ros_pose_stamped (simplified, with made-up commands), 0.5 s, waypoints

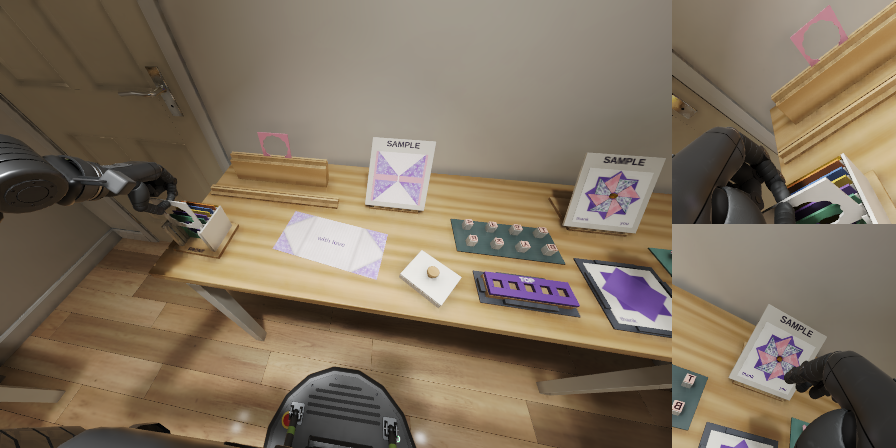R 421 -531 267, 0 0 -100, 95 -30 0, 96, tips 15 -12 123, 21 106 124, 4 106 125, -13 107 122, -28 104 102. L 424 411 152, 13 2 -99, -99 -3 -13, 0, tips 17 -38 106, 19 -51 108, 6 -45 63, -10 -43 56, -22 -42 51. Base. Camera 133 10 491, 63 9 -77, 13 -99 -2
right_pose: {position: {x: 0.4213, y: -0.5312, z: 0.2669}, orientation: {x: 0.805, y: 0.593, z: 0.001, w: 0.000}}
right_gripper: {position: 0.0960}
right_thumb: {thumb_x: 0.0150, thumb_y: -0.0121, thumb_z: 0.1231}
right_index: {index_x: 0.0211, index_y: 0.1056, index_z: 0.1242}
right_middle: {middle_x: 0.0040, middle_y: 0.1063, middle_z: 0.1253}
right_ring: {ring_x: -0.0125, ring_y: 0.1067, ring_z: 0.1216}
right_little: {little_x: -0.0281, little_y: 0.1044, little_z: 0.1022}
left_pose: {position: {x: 0.4239, y: 0.4108, z: 0.1520}, orientation: {x: -0.717, y: 0.694, z: -0.041, w: 0.052}}
left_gripper: {position: 0.0000}
left_thumb: {thumb_x: 0.0174, thumb_y: -0.0382, thumb_z: 0.1063}
left_index: {index_x: 0.0194, index_y: -0.0509, index_z: 0.1082}
left_middle: {middle_x: 0.0064, middle_y: -0.0449, middle_z: 0.0628}
left_ring: {ring_x: -0.0101, ring_y: -0.0430, ring_z: 0.0559}
left_little: {little_x: -0.0220, little_y: -0.0420, little_z: 0.0507}
base: {forward: 0.0000, left: 0.0000, turn_left: 0.000}

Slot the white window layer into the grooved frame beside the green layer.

right_pose: {position: {x: 0.4215, y: -0.5312, z: 0.2673}, orientation: {x: 0.805, y: 0.593, z: 0.001, w: 0.000}}
right_thumb: {thumb_x: 0.0149, thumb_y: -0.0120, thumb_z: 0.1231}
left_pose: {position: {x: 0.4236, y: 0.4107, z: 0.0998}, orientation: {x: -0.716, y: 0.695, z: -0.040, w: 0.051}}
left_gripper: {position: 0.0005}
left_thumb: {thumb_x: 0.0186, thumb_y: -0.0487, thumb_z: 0.1007}
left_index: {index_x: 0.0213, index_y: -0.0411, index_z: 0.1013}
left_middle: {middle_x: 0.0064, middle_y: -0.0444, middle_z: 0.0634}
left_ring: {ring_x: -0.0104, ring_y: -0.0424, ring_z: 0.0561}
left_little: {little_x: -0.0214, little_y: -0.0416, little_z: 0.0510}
base: {forward: -0.0001, left: -0.0001, turn_left: 0.000}
